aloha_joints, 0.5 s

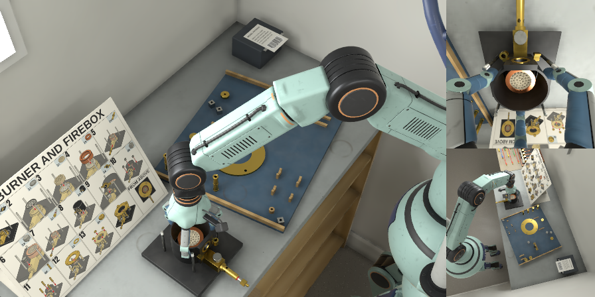R joints -44 44 79 -4 52 -13, 423 421 86, 1 1 -100, 50 87 1, 86, tips 0 -51 146, 44 25 147, -45 26 147. Torso joints 308. Base. Camera -48 901 1229, 39 -49 -78, -79 -61 0
[-0.772, 0.775, 1.377, -0.078, 0.909, -0.234, 0.61, 0.000, -0.051, 0.146, 0.044, 0.025, 0.147, -0.045, 0.026, 0.147, 0.308, 0.000, 0.000, 0.000]

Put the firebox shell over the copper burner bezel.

[-0.771, 0.788, 1.378, -0.078, 0.897, -0.234, 0.50, 0.001, -0.035, 0.144, 0.021, 0.012, 0.142, -0.023, 0.014, 0.143, 0.308, 0.000, 0.000, 0.000]
